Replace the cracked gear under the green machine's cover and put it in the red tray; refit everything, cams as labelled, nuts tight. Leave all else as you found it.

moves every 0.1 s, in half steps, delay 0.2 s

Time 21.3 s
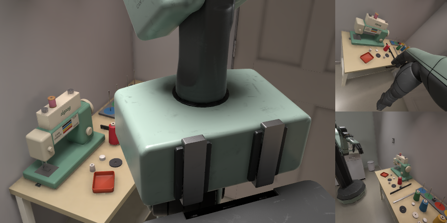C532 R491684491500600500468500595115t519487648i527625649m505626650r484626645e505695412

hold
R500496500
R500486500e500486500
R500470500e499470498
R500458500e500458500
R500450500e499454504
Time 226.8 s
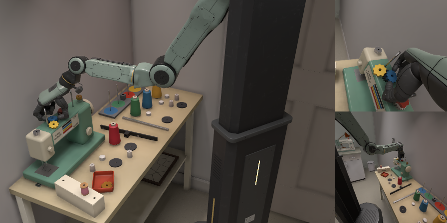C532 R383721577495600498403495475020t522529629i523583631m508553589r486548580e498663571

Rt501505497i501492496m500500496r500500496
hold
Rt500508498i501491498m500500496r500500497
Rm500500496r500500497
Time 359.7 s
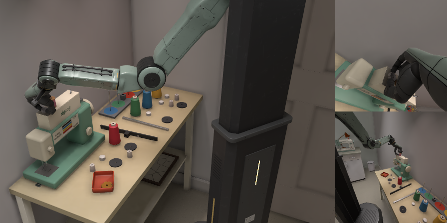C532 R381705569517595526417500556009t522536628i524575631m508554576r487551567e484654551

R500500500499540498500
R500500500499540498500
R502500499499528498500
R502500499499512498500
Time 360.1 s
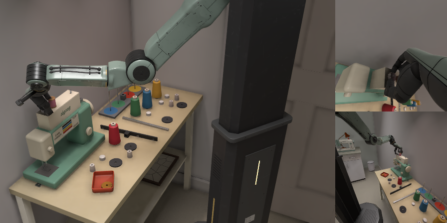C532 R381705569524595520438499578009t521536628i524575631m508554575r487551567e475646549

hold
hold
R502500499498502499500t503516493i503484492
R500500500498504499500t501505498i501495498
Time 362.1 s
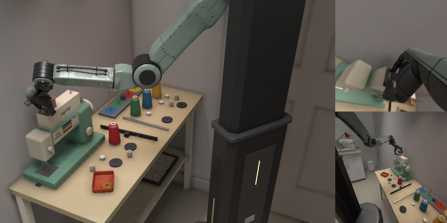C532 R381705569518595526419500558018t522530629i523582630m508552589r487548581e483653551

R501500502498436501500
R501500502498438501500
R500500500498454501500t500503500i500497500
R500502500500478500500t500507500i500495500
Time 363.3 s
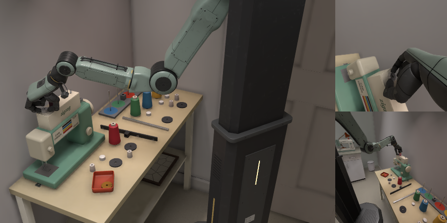C532 R380705569497595531400500491010t523535628i524575630m508552589r487548579e497663559

R500498500500538500500t501512496i502487495m500500496r500500497
R500498500500542500500t501515494i502484493m500500496r500500497
R501500504500542500500t502516492i503483492m500500496r500501497
R501500504500542500500t503514493i502486493m500500496r500501497
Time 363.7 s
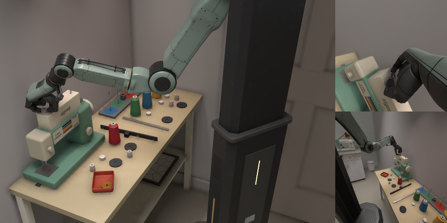C532 R380705569502595531400500508008t522536628i524575630m508552583r487549574e495662557

R503500503500544500500t504517492i503484492m500500496r500501497
R503500503501544498500t504519490i503481490m500501497r500501497
R503500503501542498500t505522489i504479489m500501498r500501497
R503500503500542500500t506524487i505477487m500502498r500501498
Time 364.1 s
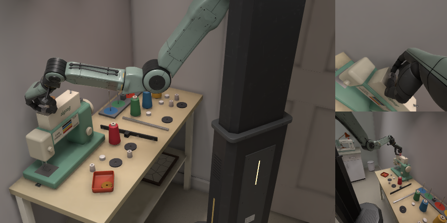C532 R381705569511595528408499539009t520536629i524575630m508552578r487550571e489658553

R503498503500544500500t506526486i505476486r500502499
R503498503499544498500
R503500503499544498500
R503500503499544498500t507525486
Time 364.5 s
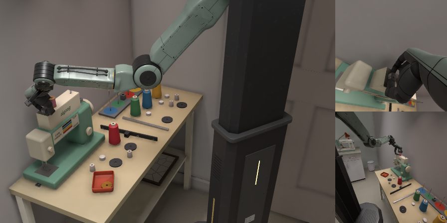C532 R381705569519595524425499566010t519536629i524575630m508554576r487551568e481652550

R504500501499534498500
Rt508525486i503477487
hold
hold
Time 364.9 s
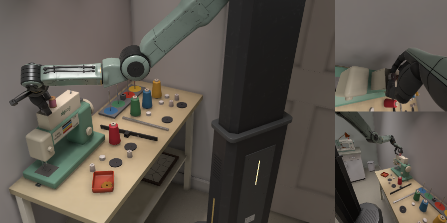C532 R381705569525595518446498584010t518536629i525575630m508554575r487552568e472642548

hold
R502500499497504497500t504513494i500487494
Rt499500500i500499500
R502500499498504499500t500499500i500501500
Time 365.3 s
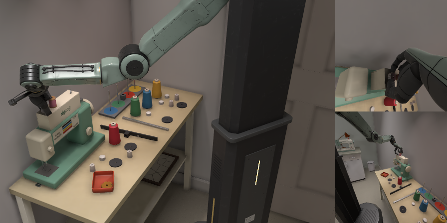C532 R381705569525595518448498585010t519536629i527575630m508554575r487552568e471642548

hold
R502502501499504498500t501499499i500501500
Rt501499499i500501500
Rt500495500i499506501m500500501r500500501
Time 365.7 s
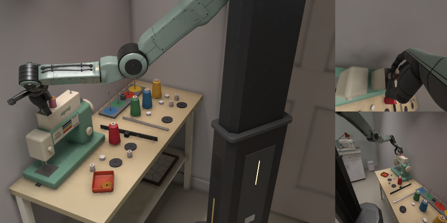C532 R382705568526595516449500586011t518535630i527576630m508554575r487552568e470641548

Rt502494500i499508501m500499506r500498505
R500500500t502496500i496508501m500499507r500496508
R500500500500492500500t503500500i497506501m500500507r500499507
R500502500500478500500i497504501m500500507r500499503
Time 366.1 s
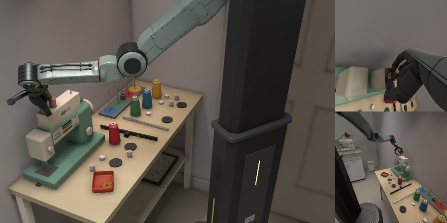C532 R382705569527595516450500587017t519530629i526580630m508554577r487552569e470640548

R500500500500462500500i498501500m500500506r500499504
R502500501498448501500i498499500m500499505r500498505
R502502501498440501500r500499505
R501502502500436500500i500497500r500500502
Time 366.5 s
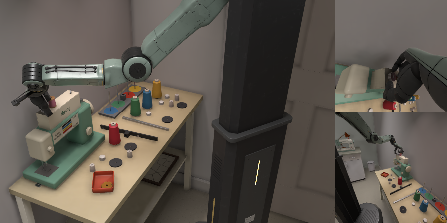C532 R381705569524595520437500578020t522530629i522585631m508553587r487549576e475646549

R500502500500434500500m500500501
R500502500500434500500
R500500500498436501500i499499500
R502500499498438501500
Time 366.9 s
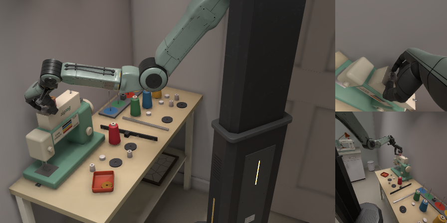C532 R381705569513595529408500539018t522530629i523583630m508552589r487548580e488658553

R501500502499446502500t500501500i500498500
R501502502498468501500t500505500i500495500
Rt500508500i501495500
R500500500500500500500t500509499i501495500
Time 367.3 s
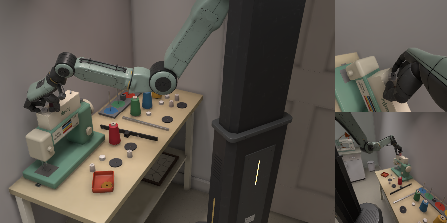C532 R381705569498595532400500494018t522530629i523582631m508553590r487548580e497663558

Rt500500499i500499500
Rt501506496i502490496m500500498r500501497
Rt502516491i503481490m500499496r500500496
Rt503524487i505475485
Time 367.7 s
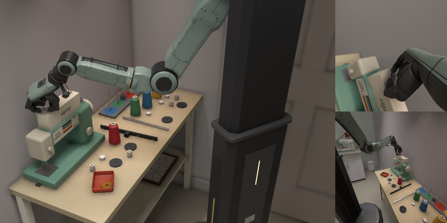C532 R381705569497595531401500489010t522536629i523578631m508553590r487548580e497663559

R500500500500504500500t502519491i504481489m500500496r500500496
R500498500500520500500t501517493i503483492m500500496
R500498500500536500500t501513495i502486494m500500496r500500497
R500500500500542500500t502512495i502487495m500500496r500500497
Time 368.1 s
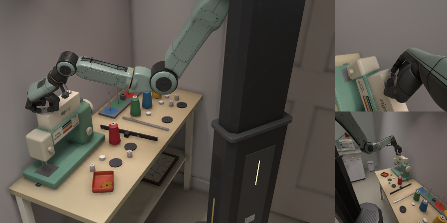C532 R380705569497595531400500491008t523537628i524575630m508552585r487548576e497663559

R501500502500544500500t502511495i502488495m500500496r500501497
R501500504500544500500m500500496r500501497
R503500503499544498500t504515493i503486493m500500496r500501497
R504500505501544498500t505518491i503483492m500501497r500501497
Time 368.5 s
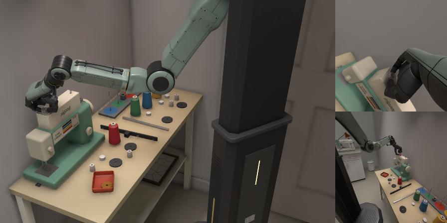C532 R381705569505595531401500516009t521536629i524575630m508552581r487549573e493661555

R501500502502544499500t505520490i503481490
R500498500500544500500t505523488i503479489m500502499r500501498
R499498498500540500500t507525487i505477488r500502499
R499498496500524500500t507526486i505477487
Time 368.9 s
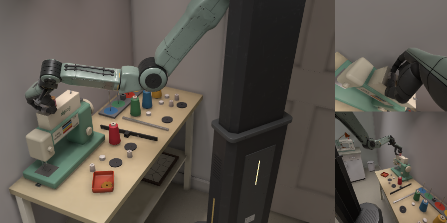C532 R381705569516595527414500551009t520536629i524574629m508553576r487550568e486656552

hold
hold
R499498496499502498500t505518491i503484492
Rt502506498i501495498
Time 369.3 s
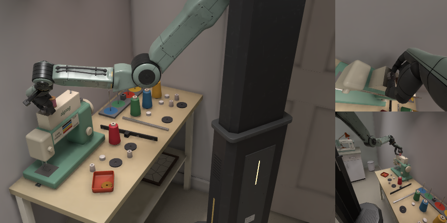C532 R382705569520595523425499567009t519536629i524574630m508554576r487552567e481652550

R497500497499502498500t500499500i500499500
Ri500501500
Rt501499499
R499500498t501499499i500501499
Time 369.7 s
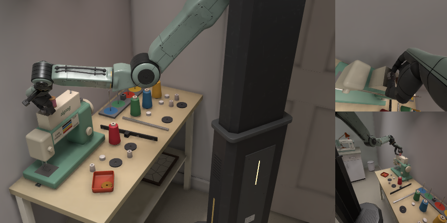C532 R382705569521595523426500568010t518535629i524575630m508554576r487552567e480651550

R500500500500500500500t501496500i500503500
R500500500t501494500i499506500m500499505r500498504
R501500502t502495500i499506500m500499507r500499506
R501500502500498500500t502499500m500500507r500499506
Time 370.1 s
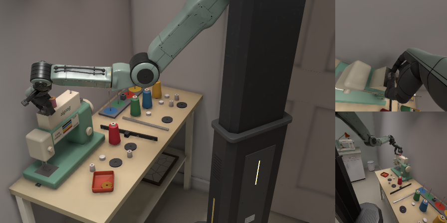C532 R381705569521595523427500568014t519533629i523577630m508554576r487552567e480651550

R501500502500484500500i500501500m500500507r500499507
R500500500500468500500t501502500m500500506
R502500499500456500500m500499506r500498505
R502500499500448500500
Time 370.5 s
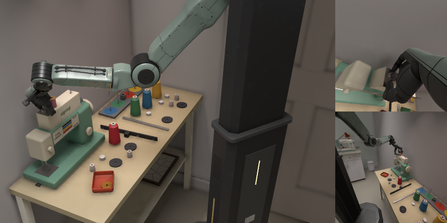C532 R381705569520595524423500564020t521529629i523583630m508553584r487550574e481652550

R502500499498444501500
R502500499498444501500
R500500500500446500500
R501500502500452500500t500501500i500498500
